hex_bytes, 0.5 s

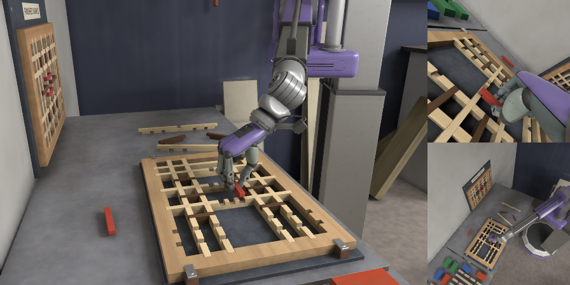R 48 361 730, -6 100 0, -93 -6 -37, 7, tips 14 36 122, 23 60 122, 6 57 123, -8 29 64, -17 31 57. Base. Camera 1202, 0 34 94, 100 0 0

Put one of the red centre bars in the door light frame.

80280082E80480B810FFF8078377E27FF7E27F87FC7E47F2800800800800800800800800800
